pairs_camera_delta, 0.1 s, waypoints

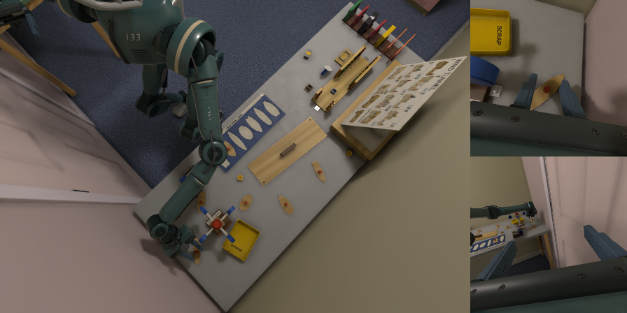R -698 -375 850, 41 91 -6, -91 40 -14, 110. L -149 358 992, 50 63 60, -72 68 -12, 38. Base. Camera 1827, -1 -19 -98

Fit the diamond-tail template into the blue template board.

L: position x=-5 y=+3 z=+15 rotation rx=+0.0 ry=+0.0 rz=+0.1 | base forward=+0 left=+0 turn_left=+0.0
